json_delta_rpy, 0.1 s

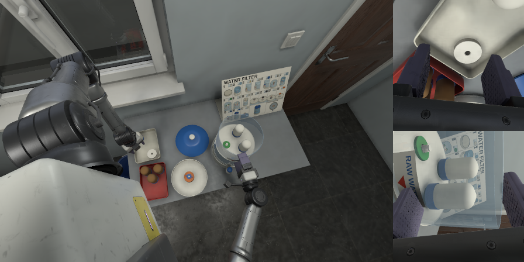R 445 85 1033, 27 95 -17, 5 17 98, 94. L 28 444 903, 0 0 -100, 96 29 0, 62. Base. Head 60 69. Camera 188 49 1819, 18 31 -93, 87 -50 0

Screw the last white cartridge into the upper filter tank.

{"left": {"position": {"x": 4.0, "y": 20.0, "z": -0.8}}}
